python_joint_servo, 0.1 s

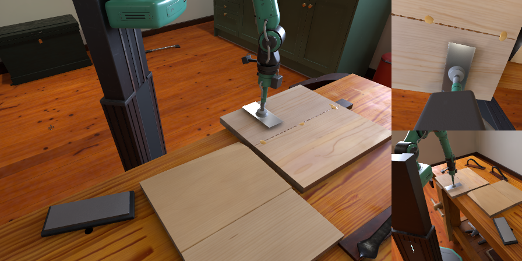R joints 12 56 24 83 -2 18 20, 466 -88 27, -1 -1 -100, -51 -86 1, 0. Torso joints 915. Camera 460 -851 566, -24 74 -63, 96 26 -6
arm.servo_j([0.209, 0.971, 0.414, 1.450, -0.032, 0.316, 0.356])
arm.gripper.move(0.000)
torso.move(0.915)

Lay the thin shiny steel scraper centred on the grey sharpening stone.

arm.servo_j([0.262, 0.874, 0.427, 1.537, -0.012, 0.315, 0.241])
